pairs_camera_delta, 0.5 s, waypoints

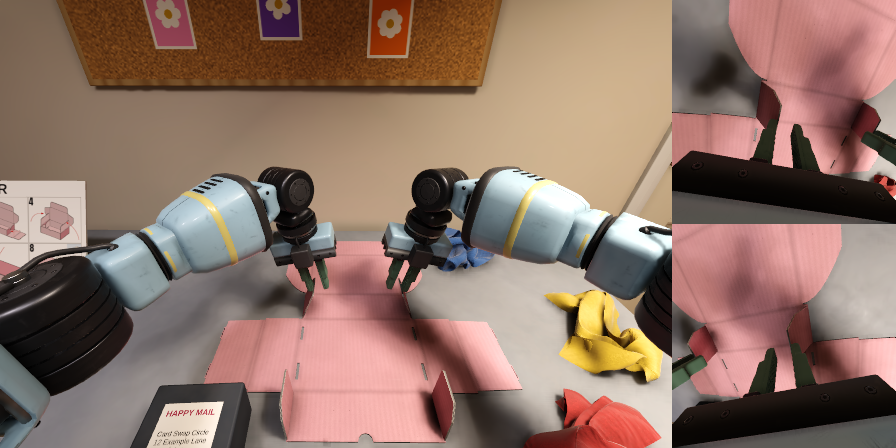R 123 117 585, -22 83 51, 97 19 12, 21. L -37 116 585, 22 83 52, 98 -18 -12, 21. Base. Head 0 31. Camera 484, 0 -85 -52

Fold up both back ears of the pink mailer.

R: position x=-17 y=+48 z=+30 rotation rx=-0.6 ry=-5.7 rz=+9.7 grip=+1 | L: position x=+18 y=+48 z=+29 rotation rx=-0.9 ry=+5.8 rz=-9.7 grip=+1 | base forward=-1 left=+0 turn_left=+0.0
